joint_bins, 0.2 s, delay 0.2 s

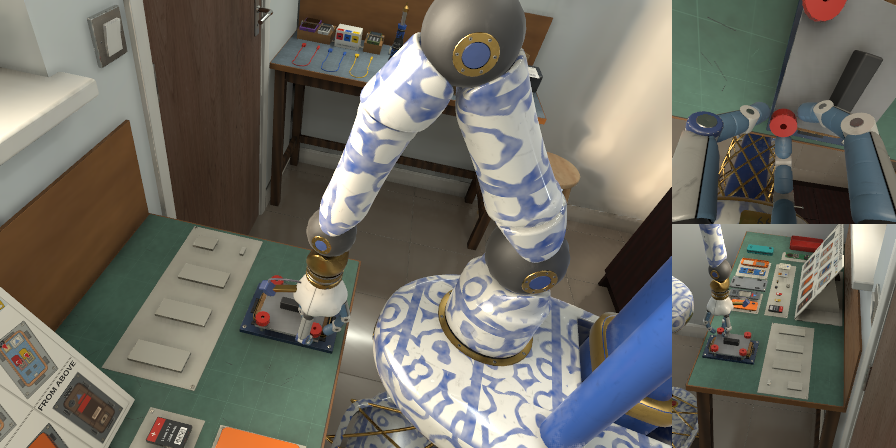R joints -23 26 -10 142 19 12 90, 336 65 48, 1 -1 -100, -9 -100 0, 32, tips 0 -24 146, 20 12 146, -21 11 146. Torso joints 543. Base. Camera 213 526 737, 18 -72 -66, -93 -35 13

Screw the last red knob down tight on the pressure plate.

145 127 146 129 90 126 83 61 128 128 128 128 128 128 128 128 128 128 128 128 128
